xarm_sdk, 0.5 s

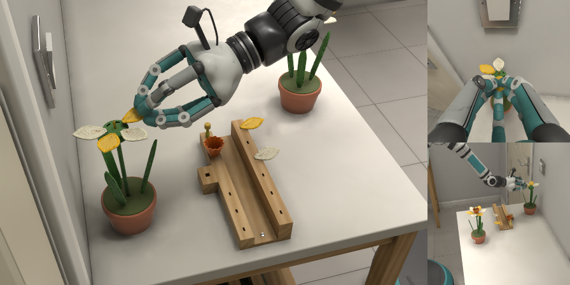R 880 -46 231, 93 14 -34, -20 -58 -79, 2, tips 0 -10 146, 11 -3 147, 6 10 148, -3 4 146, -13 -3 146. Base. Camera 945 543 704, -20 -71 -68, -96 27 0
arm.set_servo_cartesian([879.9, -46.0, 230.6, -113.6, -30.9, -68.5])
arm.set_gripper_position(9)
arm.move_thumb(0.0, -10.1, 145.6)
arm.move_index(10.8, -2.9, 146.5)
arm.move_middle(6.1, 9.9, 148.3)
arm.move_ring(-3.4, 3.6, 145.9)
arm.move_little(-13.4, -3.1, 145.6)
base.move(0.0, 0.0, 0.0)

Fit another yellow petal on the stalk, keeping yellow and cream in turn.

arm.set_servo_cartesian([880.1, -45.6, 224.1, -113.6, -30.9, -68.6])
arm.set_gripper_position(0)
arm.move_thumb(0.0, -1.1, 139.9)
arm.move_index(-4.2, 5.1, 136.5)
arm.move_middle(0.0, -4.4, 140.0)
arm.move_ring(9.6, -11.4, 131.9)
arm.move_little(0.5, -0.1, 137.0)
base.move(0.1, -0.1, 0.0)
